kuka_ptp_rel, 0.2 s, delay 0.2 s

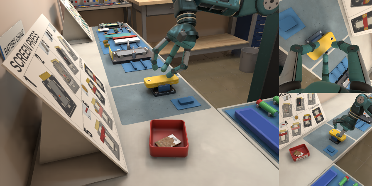R joints 32 6 98 35 -100 47, 468 -152 73, 48 -19 -86, 8 -96 26, 41, tips 0 -28 152, 25 14 152, -25 15 152. Torso joints 813. Camera 911 349 364, -49 -72 -49, -81 59 -5

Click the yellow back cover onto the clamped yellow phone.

PTP_REL {A1 -0.23, A2 0.59, A3 -1.10, A4 -0.07, A5 0.55, A6 -0.12}
GRIP(24.3)
SET_thumb({thumb_x 0.0, thumb_y -0.1, thumb_z 0.5})
SET_index({index_x -0.2, index_y -0.5, index_z 1.0})
SET_middle({middle_x 0.1, middle_y -0.4, middle_z 1.0})
